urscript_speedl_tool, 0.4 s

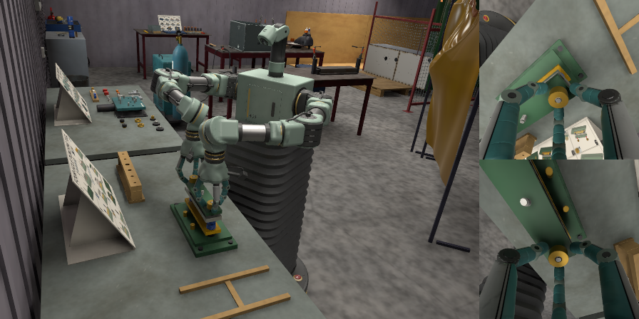R -119 608 1168, 0 100 0, -84 0 54, 40, tips 0 -28 147, 24 14 147, -24 14 146. L -42 607 1003, 0 100 0, 25 0 -97, 40, tips 0 28 147, 24 -14 147, -24 -14 147. Base. Camera 753, 3 41 91, 100 -7 0

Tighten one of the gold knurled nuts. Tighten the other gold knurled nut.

speedl(in_tool([-0.001, 0.000, -0.002, -0.01, 0.00, -2.12]), a=5) # right
rq_move(183) # right
set_thumb([0.000, 0.000, 0.000]) # right
set_index([0.000, 0.000, 0.000]) # right
set_middle([0.000, 0.000, 0.000]) # right
speedl(in_tool([-0.002, -0.004, -0.003, 0.01, 0.00, -2.13]), a=5) # left
rq_move(185) # left
set_thumb([0.000, 0.000, 0.000]) # left
set_index([0.000, 0.000, 0.000]) # left
set_middle([0.000, 0.000, 0.000]) # left
set_base([0.000, 0.000, 0.000])
